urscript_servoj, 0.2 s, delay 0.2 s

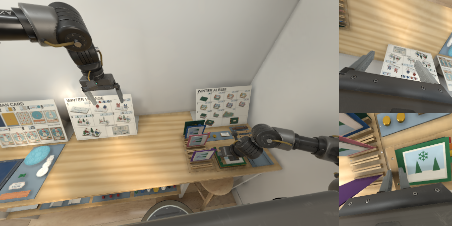R joints 45 68 -74 128 -58 -38 -45, 381 -350 69, 31 11 -94, -1 -99 -12, 19. L joints 124 22 -120 91 -75 31 154, 563 220 379, 0 0 -100, 0 100 0, 110. Torso joints 802. Base. Camera 130 -10 713, 69 -9 -72, -13 -99 0
servoj([0.7769, 1.1839, -1.2907, 2.2377, -1.0106, -0.6703, -0.7838]) # right
rq_move(212) # right
servoj([2.1663, 0.3885, -2.0866, 1.5811, -1.3005, 0.5443, 2.6941]) # left
rq_move(0) # left
set_torso([0.802])
set_base([0.000, 0.000, 0.0000])

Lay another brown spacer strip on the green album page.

servoj([0.7446, 1.1790, -1.2936, 2.2109, -0.9611, -0.6819, -0.8328]) # right
rq_move(255) # right
